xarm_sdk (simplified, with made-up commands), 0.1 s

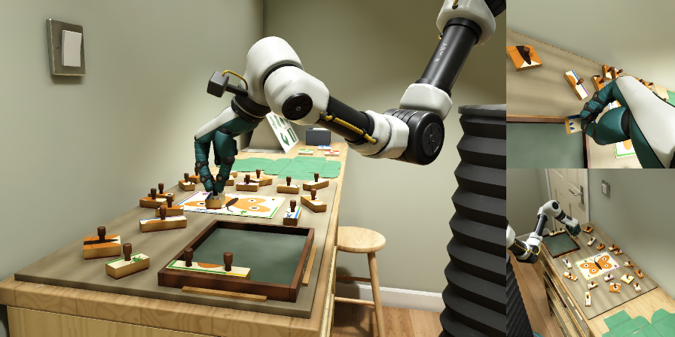R 514 -349 112, 1 -2 -100, 23 -97 2, 2, tips 15 38 124, 23 53 125, 6 58 125, -10 43 56, -22 41 51. Base. Camera 900 265 277, -59 -78 -19, -80 60 1
arm.set_servo_cartesian([514.4, -349.3, 111.8, 178.6, -0.2, 13.1])
arm.set_gripper_position(18)
arm.move_thumb(15.0, 38.4, 123.7)
arm.move_index(23.3, 52.6, 125.2)
arm.move_middle(6.3, 58.3, 125.1)
arm.move_ring(-10.3, 43.1, 55.7)
arm.move_little(-21.8, 41.5, 50.8)
base.move(0.0, 0.0, 0.0)

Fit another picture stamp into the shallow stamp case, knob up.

arm.set_servo_cartesian([503.7, -348.1, 107.6, 178.7, -0.2, 2.4])
arm.set_gripper_position(0)
arm.move_thumb(15.6, 47.9, 120.6)
arm.move_index(22.4, 48.7, 123.1)
arm.move_middle(6.0, 51.6, 122.1)
arm.move_ring(-10.1, 42.6, 55.8)
arm.move_little(-21.4, 41.5, 50.7)
base.move(0.1, 0.3, 0.0)
